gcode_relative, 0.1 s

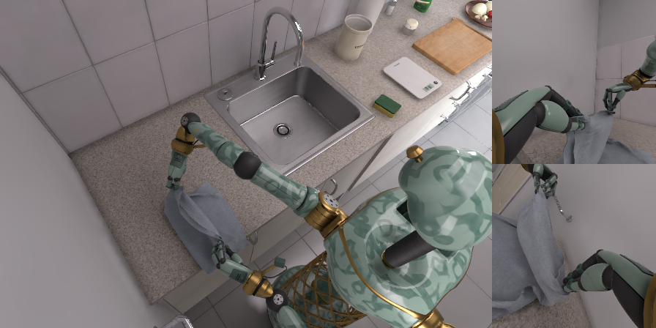R 335 -525 1029, 25 1 -97, 78 58 21, 0, tips 12 35 106, 19 42 106, 3 41 106. L 328 -292 1036, -18 -90 -39, -77 38 -52, 0, tips 12 -33 106, 18 -42 105, 3 -42 106. Camera 453 -81 1867, -35 -39 -85, -80 60 5

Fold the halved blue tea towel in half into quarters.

T1 G91 G1 X5.5 Y-1.1 Z5.8 A0.3 B-0.2 C-1.8 S0.4
T2 G91 G1 X6.7 Y0.5 Z5.7 A-0.7 B3.6 C0.8 S0.0
